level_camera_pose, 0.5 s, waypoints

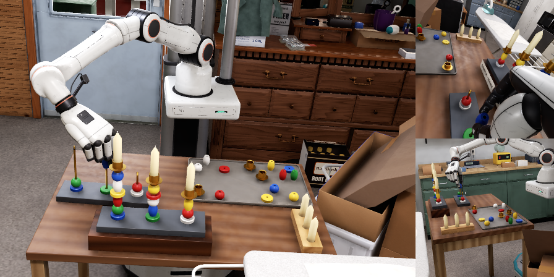R -247 737 1272, 17 97 19, 82 -3 -57, 8, tips 23 45 176, 22 85 178, 10 64 89, -15 61 80, -31 60 72. Camera 874, 4 45 89, 100 -8 0
R438684568517597519582497443008t500500500i500500500m500500500r500500500l500500500

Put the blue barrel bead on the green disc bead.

R438702568514597520587498452000t501510497i502489497m500499500l501500500
